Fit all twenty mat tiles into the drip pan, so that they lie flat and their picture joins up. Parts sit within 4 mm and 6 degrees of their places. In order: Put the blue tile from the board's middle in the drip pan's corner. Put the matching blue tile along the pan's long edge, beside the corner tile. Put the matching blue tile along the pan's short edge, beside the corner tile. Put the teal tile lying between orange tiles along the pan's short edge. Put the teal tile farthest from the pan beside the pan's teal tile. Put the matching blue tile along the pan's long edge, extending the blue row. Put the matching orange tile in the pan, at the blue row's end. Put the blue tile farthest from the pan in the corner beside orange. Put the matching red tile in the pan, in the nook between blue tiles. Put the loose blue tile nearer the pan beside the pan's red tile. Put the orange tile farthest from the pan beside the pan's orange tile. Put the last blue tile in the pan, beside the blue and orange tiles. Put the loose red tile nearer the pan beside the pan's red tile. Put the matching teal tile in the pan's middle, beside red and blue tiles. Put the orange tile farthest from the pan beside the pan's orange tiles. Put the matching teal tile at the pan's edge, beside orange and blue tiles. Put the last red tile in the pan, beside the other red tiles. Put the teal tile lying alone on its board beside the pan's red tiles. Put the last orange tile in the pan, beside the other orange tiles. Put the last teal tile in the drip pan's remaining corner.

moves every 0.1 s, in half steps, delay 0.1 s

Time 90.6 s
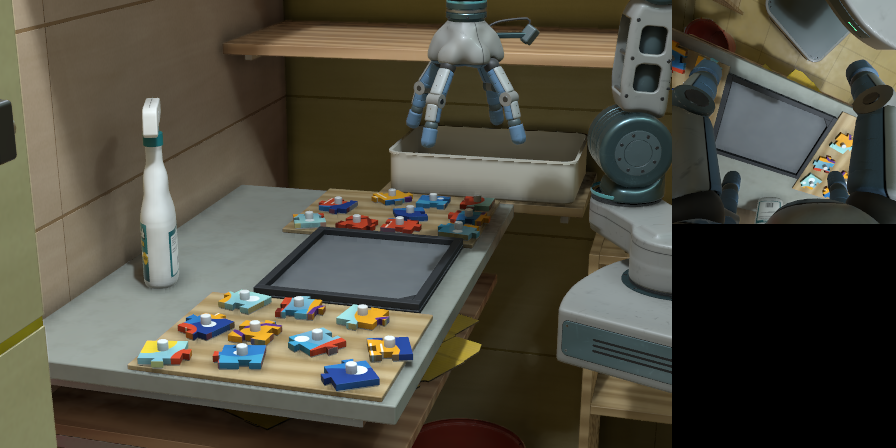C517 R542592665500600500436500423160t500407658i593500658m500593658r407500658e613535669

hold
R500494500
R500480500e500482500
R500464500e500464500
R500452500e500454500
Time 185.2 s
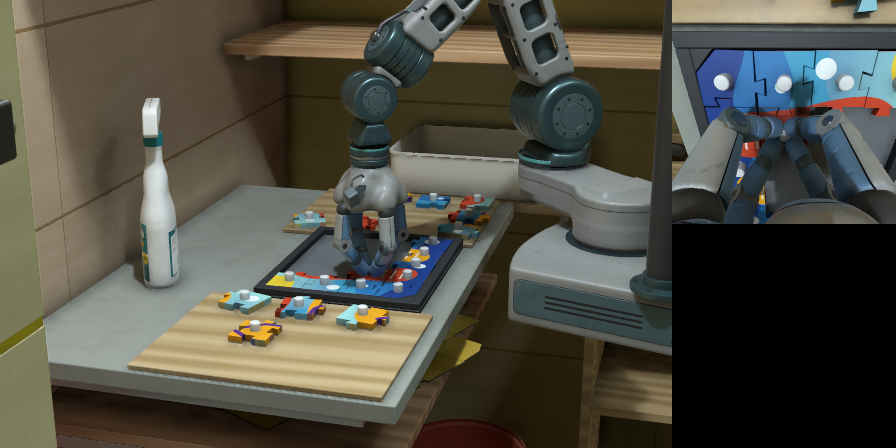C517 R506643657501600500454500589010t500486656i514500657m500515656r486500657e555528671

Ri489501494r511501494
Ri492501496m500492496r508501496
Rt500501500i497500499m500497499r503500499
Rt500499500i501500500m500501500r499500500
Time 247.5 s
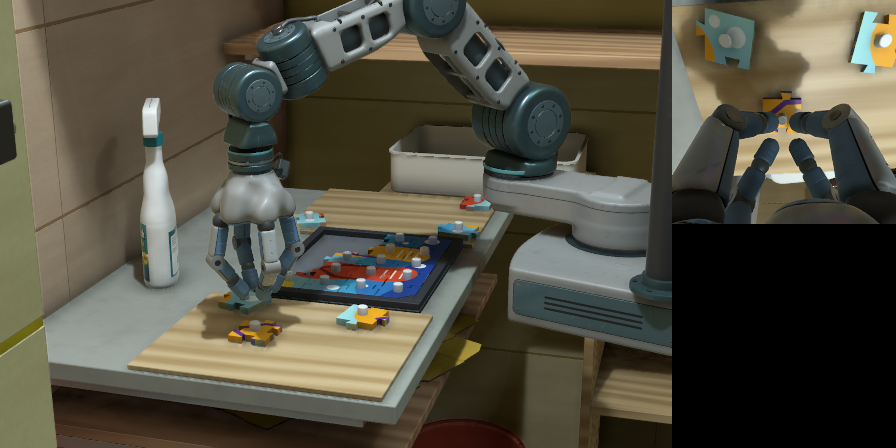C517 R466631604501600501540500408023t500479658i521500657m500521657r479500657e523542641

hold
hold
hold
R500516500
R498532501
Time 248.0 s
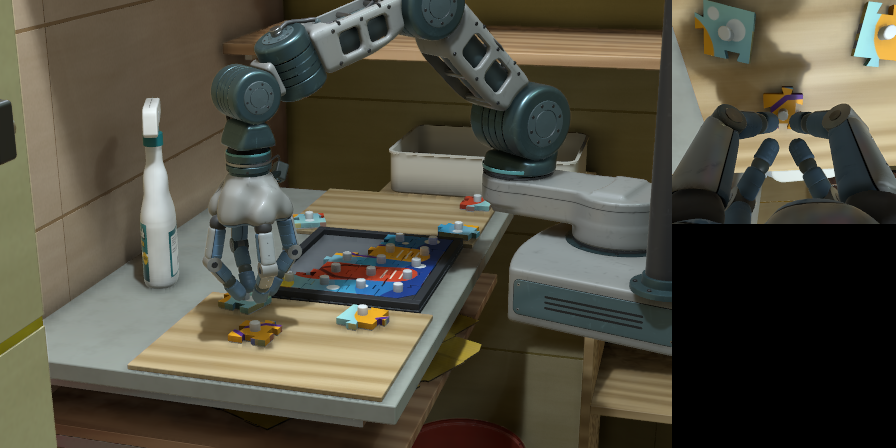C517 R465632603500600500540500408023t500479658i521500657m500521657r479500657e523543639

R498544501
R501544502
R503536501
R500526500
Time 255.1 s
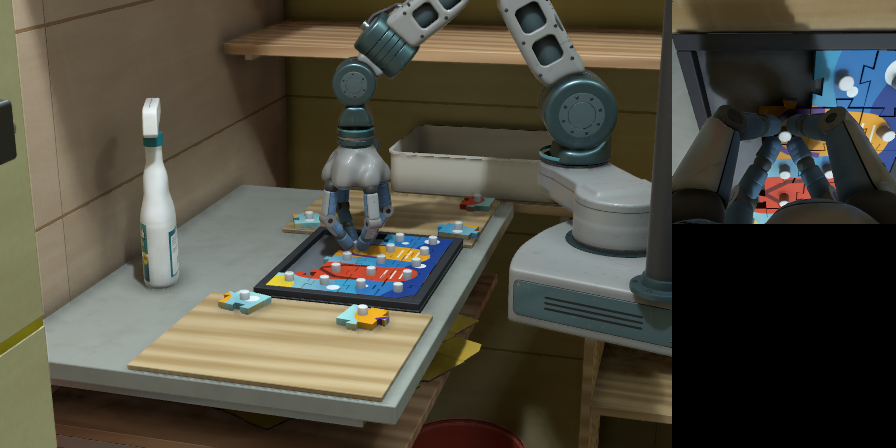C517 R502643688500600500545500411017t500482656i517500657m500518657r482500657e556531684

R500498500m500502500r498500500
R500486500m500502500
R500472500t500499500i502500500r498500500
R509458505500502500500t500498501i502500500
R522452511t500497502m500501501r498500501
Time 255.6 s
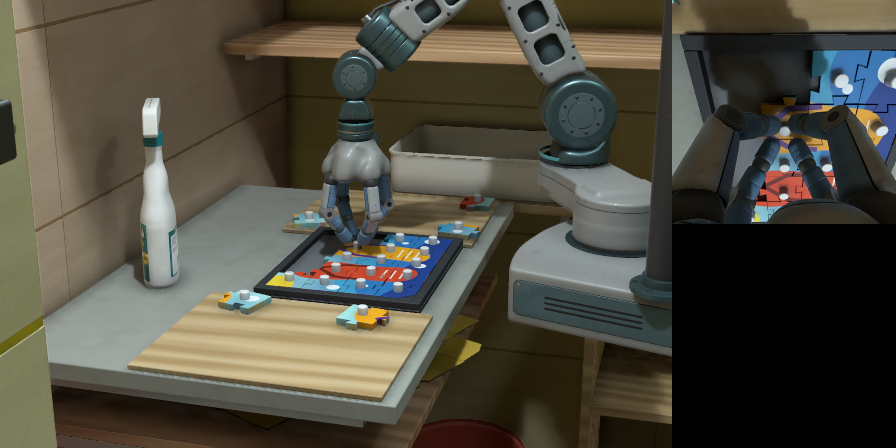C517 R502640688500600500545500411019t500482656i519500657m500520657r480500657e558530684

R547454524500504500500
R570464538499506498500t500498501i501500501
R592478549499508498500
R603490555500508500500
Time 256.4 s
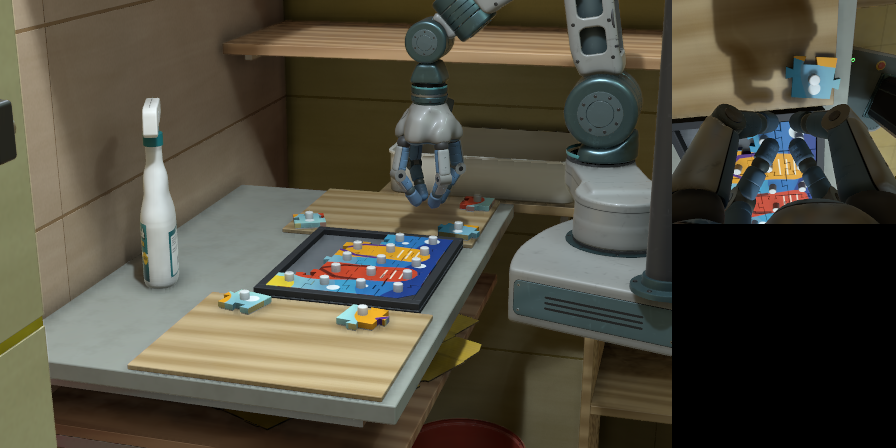C517 R535630707500600500535500406024t500479658i521500658m500521658r479500658e588524686

R558504530502504499500
R533504517502504499500
R514502507
hold
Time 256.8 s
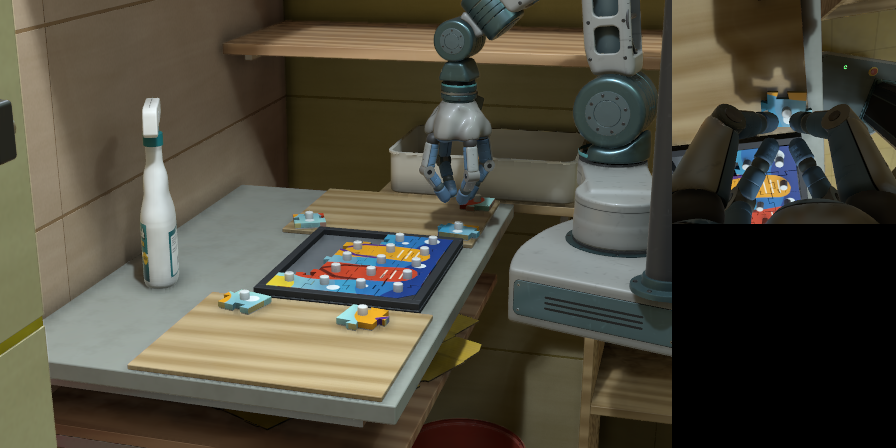C517 R545631713500600500532500405024t500479658i521500658m500521658r479500658e597523685

hold
hold
R501520497
R504540498500498500500
R502550499
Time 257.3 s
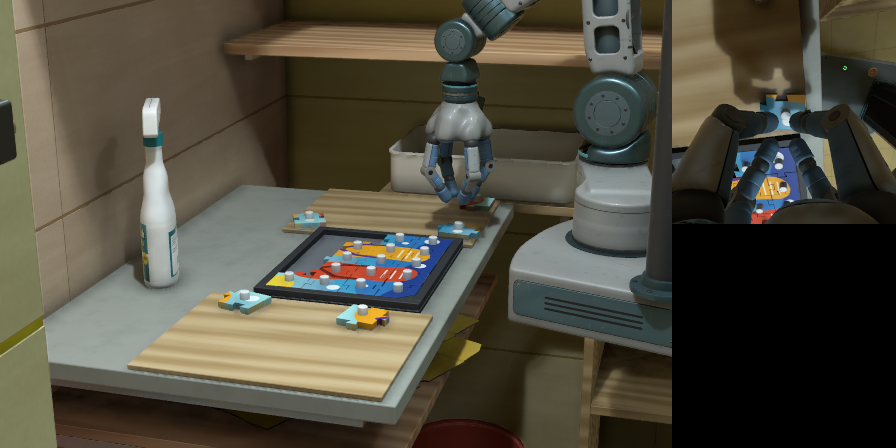C517 R546632713500600501532500405024t500479658i521500658m500521658r479500658e596523686

R500546500
R500536500
R500524500e490508513
R500514500
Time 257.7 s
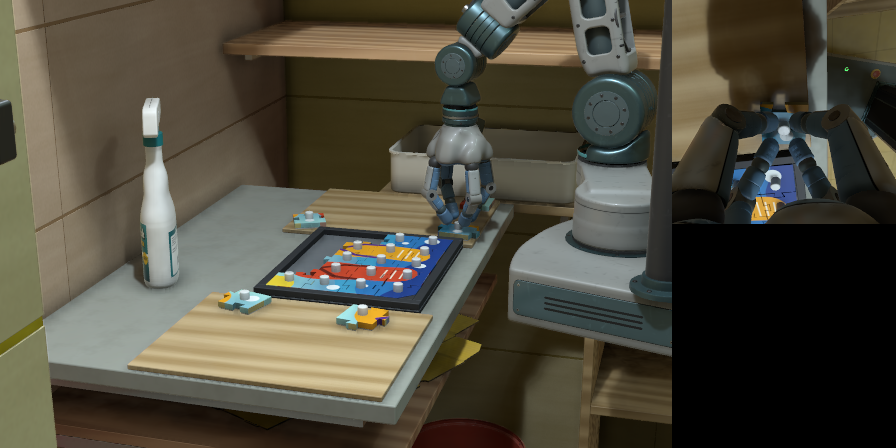C517 R546642713500600500533500406024t500479658i521500658m500521658r479500658e590524689

R502508499
hold
Rt500505500i494500500m500495500r505500500
hold
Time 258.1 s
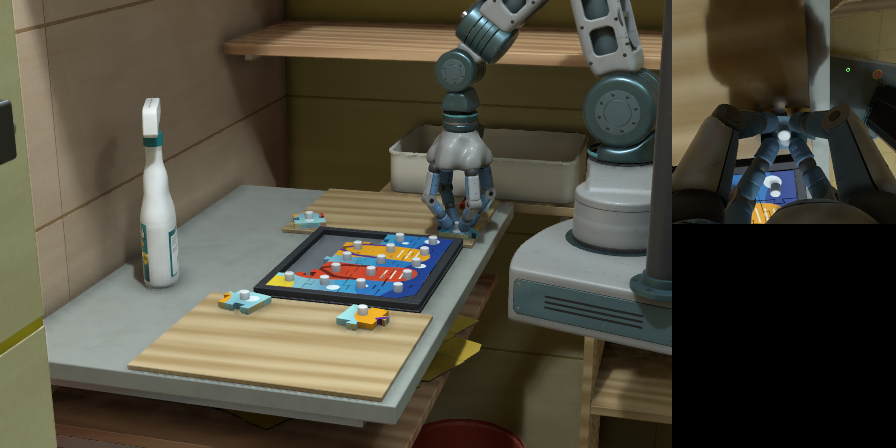C517 R546643713500600500533500406023t500479658i521500658m500521657r479500657e590525690

Rt500505500i494500500m500495500r505500500
Rt500505500i494500500m500495500r505500500
Rt500505500i494500500m500495500r505500500
Ri500500499m500500499r501500500
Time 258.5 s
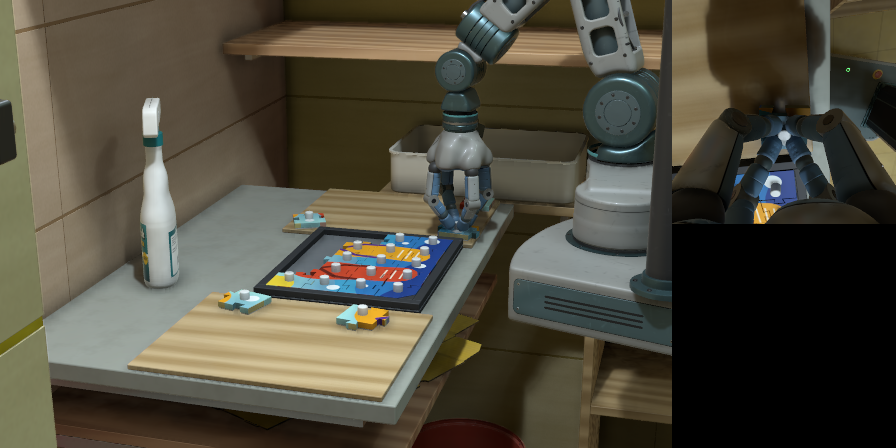C517 R546643713500600501533500406012t500485658i515500658m500516658r484500658e590525690

Rt500503498i495500497m500495497r505500497
Rt500506496i490500494m500490494r510500494
Rt500507495i486500493m500486493r513500493
Rr512500494
hold
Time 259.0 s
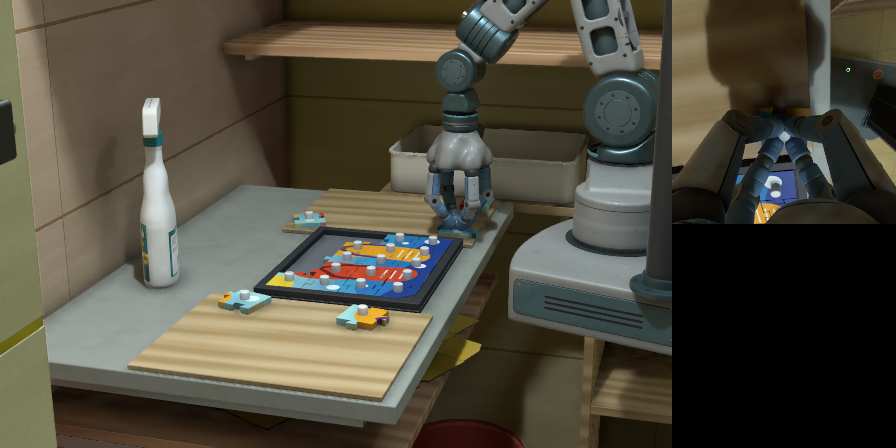C517 R546643713500600501533500406009t500487657i514500657m500515657r486500657e590525690

Rm500488494
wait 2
R500498500
R500492500
R500482500
R499472498500502500500
R497468499500508500500
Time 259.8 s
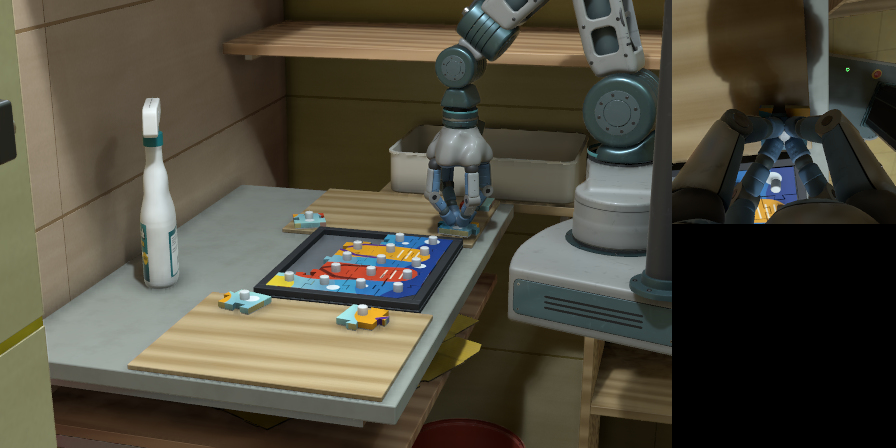C517 R546641713500600501533500406009t500487657i514500657m500515657r486500657e591525690

R491466499500516500500
R483470496500534500500
R475476493500552500500
R468488491499568498500
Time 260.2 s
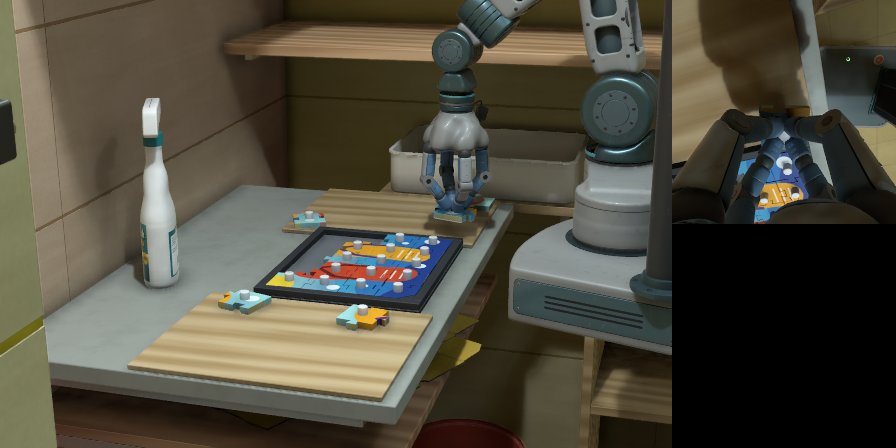C517 R544634712500600501516501401009t500487657i514500657m500515657r486500657e594524687

R462494492500578500500
R459498491500584500500
R461500490500584500500
R460500488500584500500
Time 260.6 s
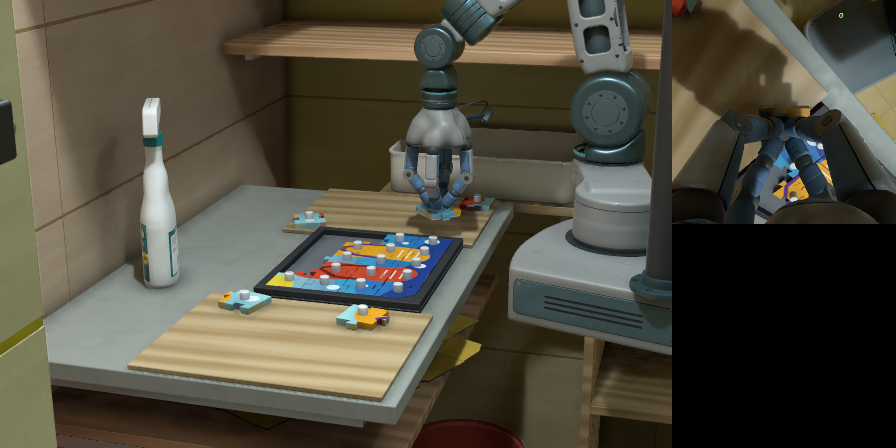C517 R536633710501600500461501408009t500487657i514500657m500515657r486500657e589524688

R461500490500584500500
R461500490501584502500
R461500490501584502500
R459500491500584500500
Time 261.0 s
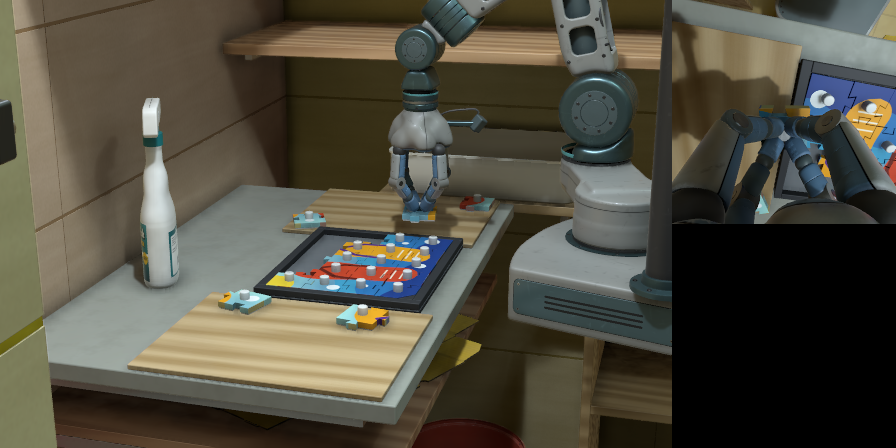C517 R528633708500600500415501447009t500487657i514500657m500515657r486500657e582524688

R459500491500584500500
R461502490500584500500
R461500490501584502500
R461500490501584502500
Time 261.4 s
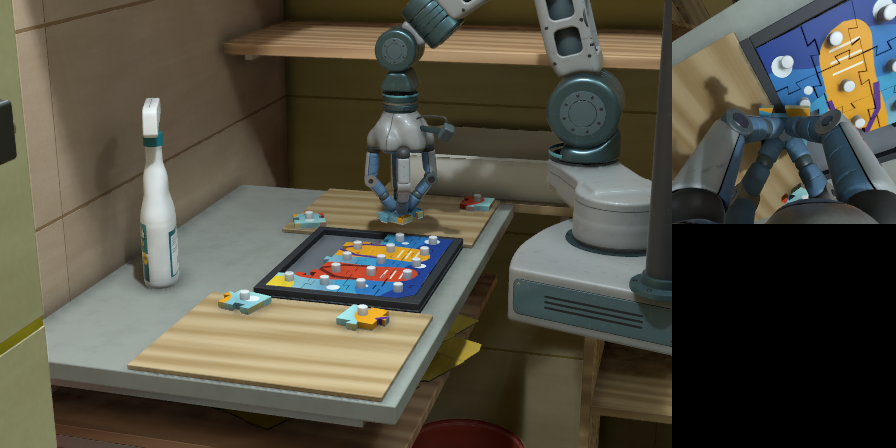C517 R520633705501600500400501504009t500487657i514500657m500515657r486500657e575525688

R461500490500584500500e472508501
R461500490500584500500
R464502491500582500500
R466504490501574502500i487501494r512501494
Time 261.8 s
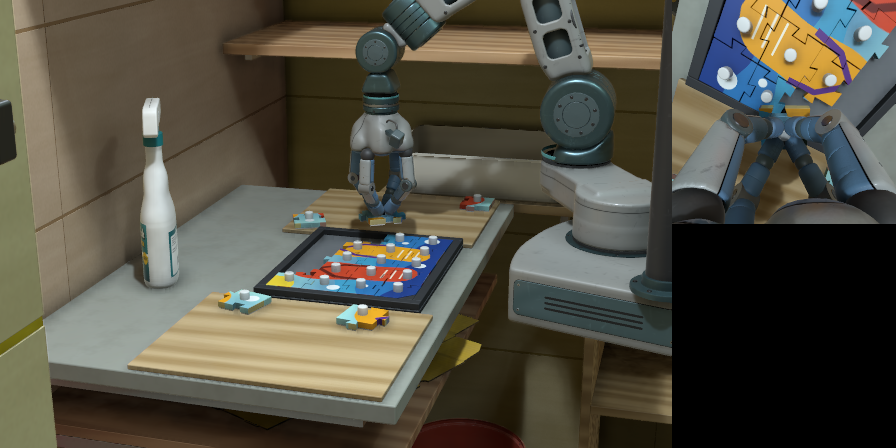C517 R512633703501600500420500560009t500487657i514500657m500515657r486500657e568526687

R470508491501564502500
R481512495501546502500
R488514498500526500500
R496510500500512500500t500506497i487501493r512501493
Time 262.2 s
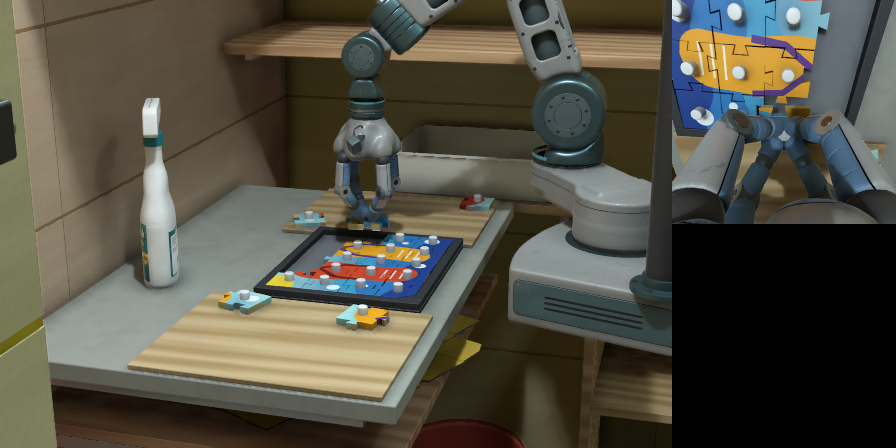C517 R506635702500600500450500587009t500487657i514500658m500515657r486500657e562527687

Ri487501493r512501493
Ri487501493r512501493
Ri487501493r512501494
Ri487501493r512501494
R500506500i487501493r512501494
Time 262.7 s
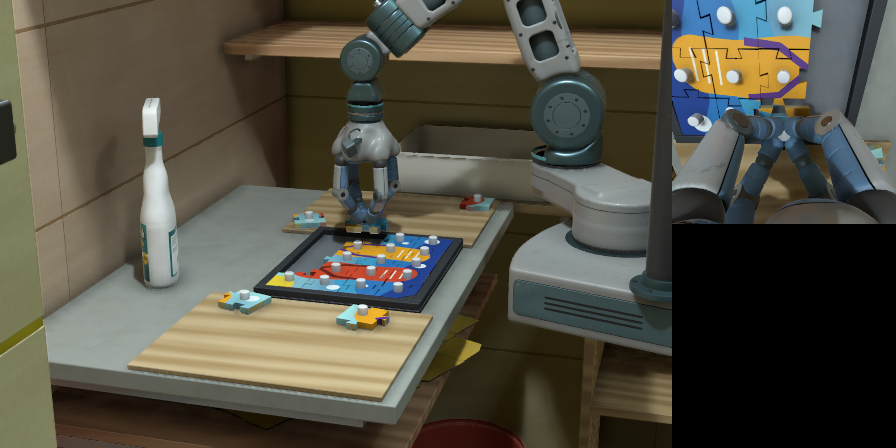C517 R506636702500600500453500588009t500487657i514500657m500515657r486500657e561527687

R502518499500502500500i487501493r512501494
R503524501i487501493r512501494
R502520499i487501493r512501494
R500516500i487501493r512501494
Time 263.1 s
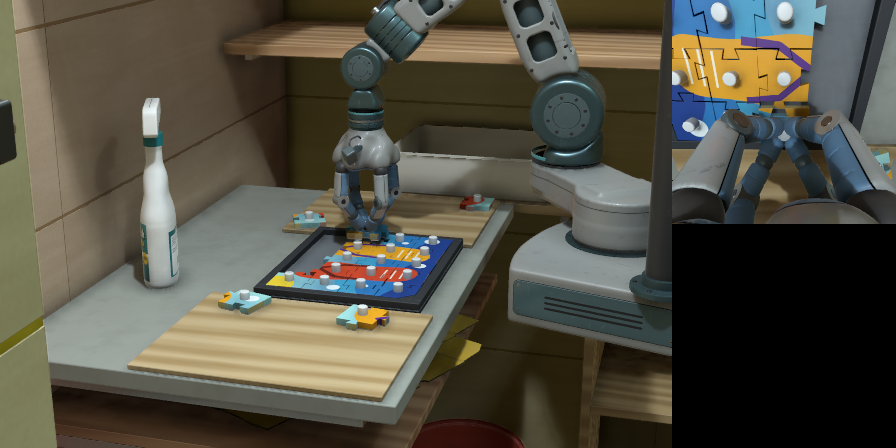C517 R506640702500600500454500589009t500487657i514500657m500515657r486500657e560528687

R500514500i487501493r512501494
R500512500i487501493r512501494
R500510500i487502493r512501494
R500508500i487502493r512502494
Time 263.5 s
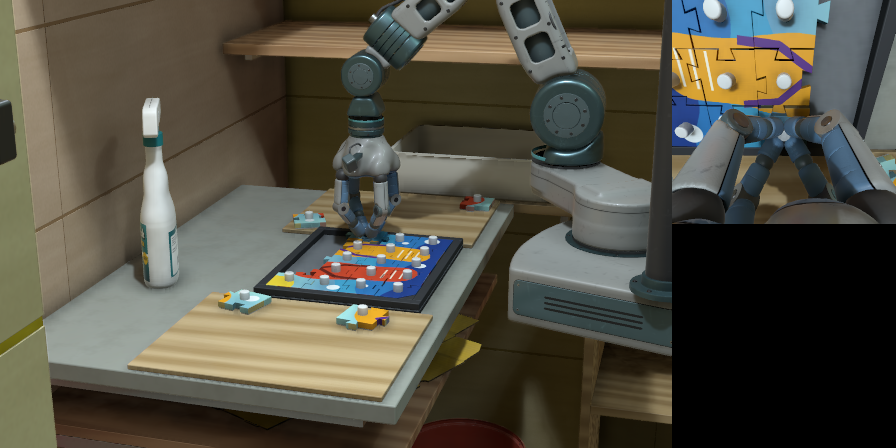C517 R506643702500600500454500589009t500487657i514500657m500515657r486500657e558529688

Ri487502493r512502494
Ri487502494r512502494
Ri487502494r512502494
Ri487502494r513502494
Rt500504498i490501495m500491495r510501495
Rt500501499i497500498m500497498r503500498
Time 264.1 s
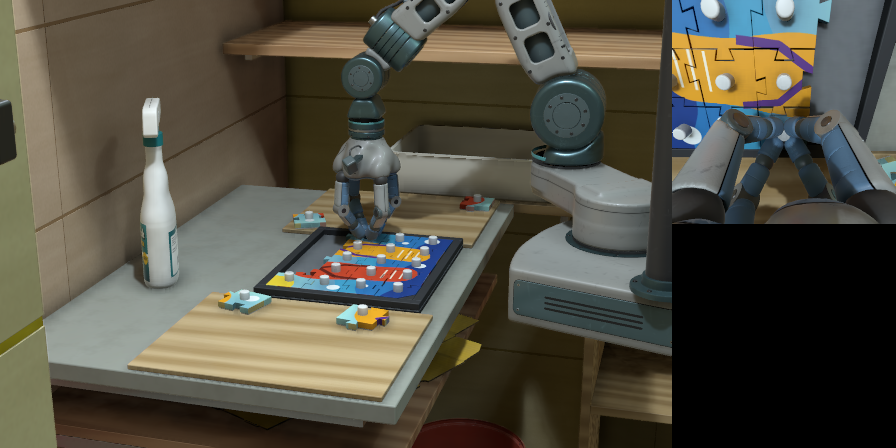C517 R506643702500600500454500589009t500486657i513500657m500515657r486500657e557529688

Rt500499500i501500500m500501500r499500500
Rt500497500i503500500m500503500r497500500
Rt500495500i505500500m500505500r495500500
Rt500494500i508500500m500506500r494500500
Ri508500500m500504500r494500500
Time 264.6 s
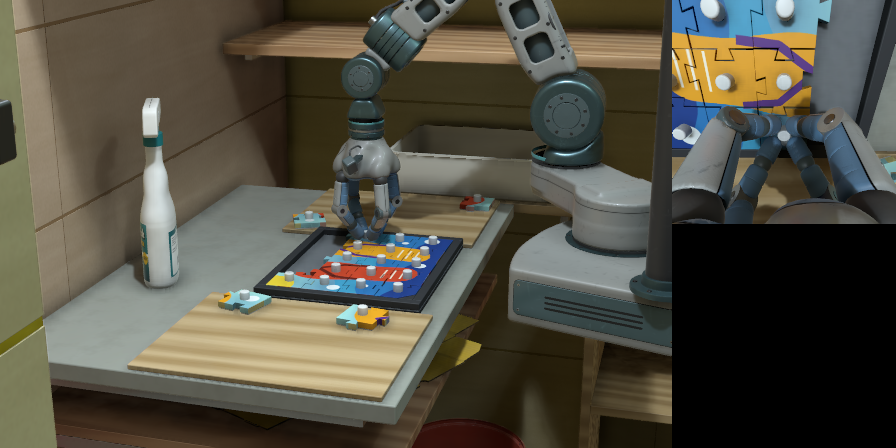C517 R506643702500600500454500589018t500482657i517500657m500519657r482500657e557529688

Ri507500500
R500498500r499500500
R500486500t500499500
R503472501500502500500t500502499i495500498m500496498r505500498
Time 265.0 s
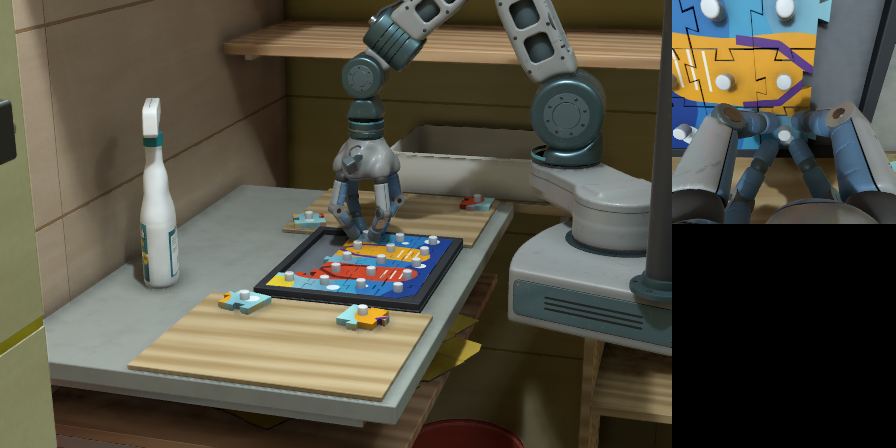C517 R506643702500600500454500589024t500479657i524500657m500522657r478500657e557529688

R509458505502508499500t500506497i489500496m500491496r509500496
R517452515502516499500t500499500i500500501m500499500r501500500
R535454531504530498500t500501500i499500500m500498500r502500500
R553464549508546499500t500503499i496500498m500495498r505500498
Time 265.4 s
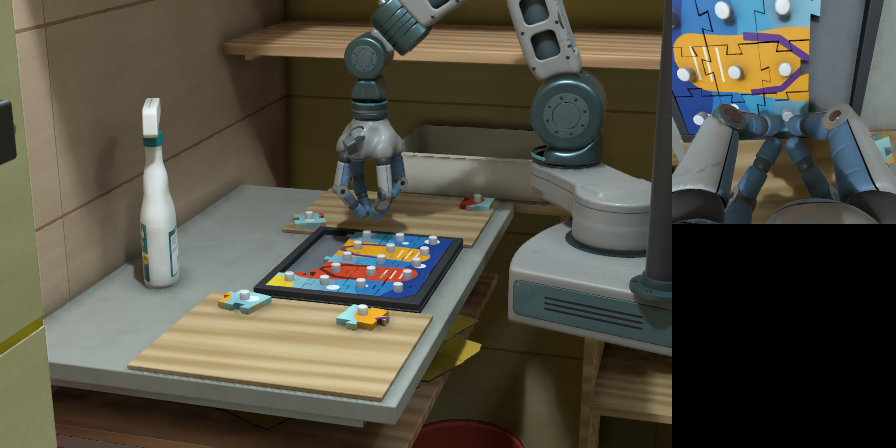C517 R508634704500600501461499592018t500481656i519500656m500517655r483500655e563527687

R571478566512560497500t500506498i492500496m500492496r508500496
R580488573514570498500t500497502i503500502m500506502r495500502
R584496578515574500500
R586498577517574504500m500508504
